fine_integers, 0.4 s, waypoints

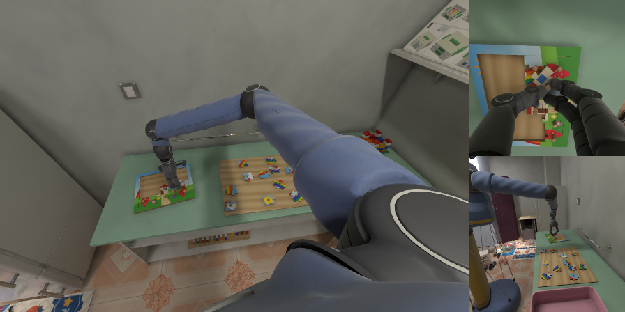R 809 -74 79, 0 0 -100, -96 26 0, 0, tips 0 -11 176, 15 13 179, -15 5 175. Base. Head -31 45. Camera 129 -47 901, 60 -36 -71, -51 -86 0
80930,-7400,7922,-19050,24941,-53,0,0,-1139,17585,1517,1331,17874,-1517,468,17535,0,0,0,-5370,7862

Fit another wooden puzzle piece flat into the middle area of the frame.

85654,1427,7823,-11433,29160,-120,0,0,-369,17263,1517,333,17556,-1517,417,17511,-5,19,0,-5364,7863
